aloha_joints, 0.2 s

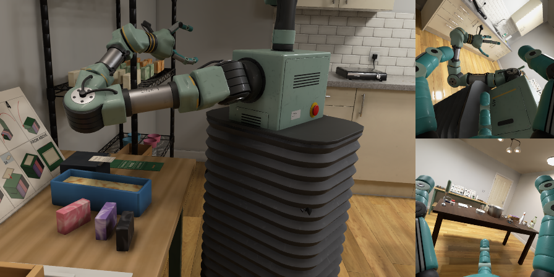R joints 26 1 21 114 -1 113 -85, 223 -422 1081, -82 -41 41, -50 86 -14, 142, tips 0 -82 147, 71 41 147, -71 41 147. L joints 62 64 -32 134 -58 48 -47, 336 101 1183, 5 -99 -9, -16 -10 98, 100, tips 0 60 147, 49 -28 147, -49 -28 147. Torso joints 289. Base. Camera -595 983 1258, 65 -70 -29, -73 -69 4
[1.087, 1.124, -0.556, 2.339, -1.008, 0.835, -0.825, 0.70, 0.000, 0.060, 0.147, 0.049, -0.028, 0.147, -0.049, -0.028, 0.147, 0.461, 0.011, 0.369, 1.985, -0.016, 1.974, -1.478, 1.00, 0.000, -0.082, 0.147, 0.071, 0.041, 0.147, -0.071, 0.041, 0.147, 0.289, 0.000, 0.000, 0.000]

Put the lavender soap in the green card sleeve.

[1.003, 1.199, -0.503, 2.367, -0.761, 0.489, -0.383, 0.77, 0.000, 0.063, 0.147, 0.054, -0.032, 0.147, -0.055, -0.032, 0.147, 0.158, 0.153, 0.146, 1.994, 0.010, 1.783, -1.329, 1.00, 0.000, -0.082, 0.147, 0.071, 0.041, 0.147, -0.071, 0.041, 0.147, 0.289, 0.000, 0.000, 0.000]
